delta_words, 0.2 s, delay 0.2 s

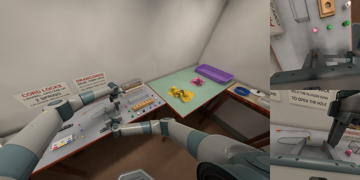R -230 699 492, -42 29 86, 89 -2 45, 75. L -169 709 521, 0 100 0, 44 0 -90, 19. Base. Camera 731, 0 67 74, 100 0 0

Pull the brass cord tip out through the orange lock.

R right 1 down 6 near 1 tipnear 1 open 1 L left 3 down 1 near 1 tipaway 0 B500500500
